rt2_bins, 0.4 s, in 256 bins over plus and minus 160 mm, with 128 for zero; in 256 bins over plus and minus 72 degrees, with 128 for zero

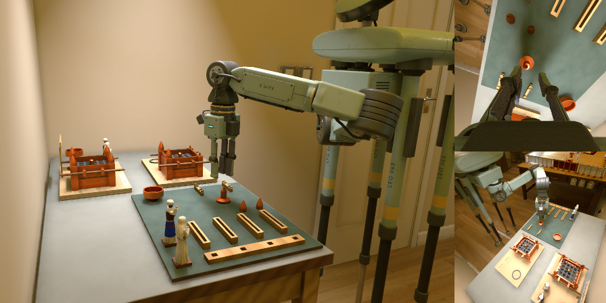R 633 20 102, 1 0 -100, 92 40 1, 32. Base. Camera 1008 834 383, -42 -87 -25, -90 43 3

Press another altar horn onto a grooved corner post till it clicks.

0 108 178 106 129 129 93 186 128 128 128
